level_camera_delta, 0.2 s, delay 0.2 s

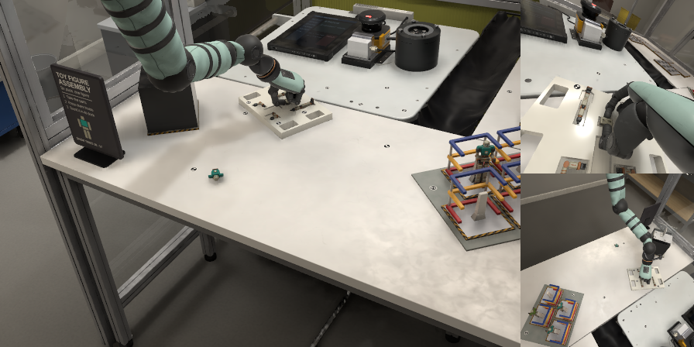R 6 829 1444, -8 98 16, 96 3 27, 3, tips 15 33 108, 22 57 109, 5 45 63, -12 43 55, -28 40 51. Base. Camera 847, -5 59 81, 100 8 0

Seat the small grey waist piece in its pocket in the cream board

R499501499499500501501t500499500i500501500m500500500r500500500l500500500 B500500500
